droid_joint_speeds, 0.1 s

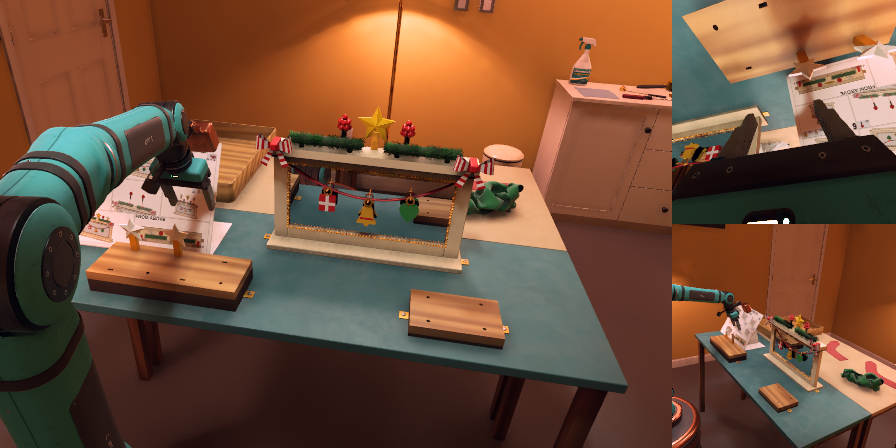R joints -14 -12 112 -6 59 15, 603 109 206, 37 -1 -93, -2 100 -2, 80. Base. Camera -316 -377 739, 85 14 -50, 19 -98 5

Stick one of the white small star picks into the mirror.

[-0.20, -0.02, 0.24, -0.08, -0.31, 0.28, 0.27, 0.000, 0.000, 0.00]
